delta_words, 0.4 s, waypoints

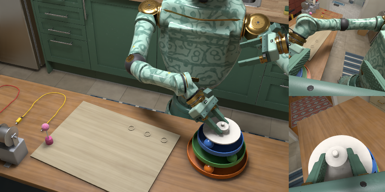R 271 883 857, 67 57 -46, -57 1 -82, 42. L 353 695 1040, -87 44 23, 25 -1 97, 110. Camera 1043, 0 65 76, 100 1 0

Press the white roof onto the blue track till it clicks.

R up 2 away 1 tipaway 0 close 10 L away 1 tipaway 0
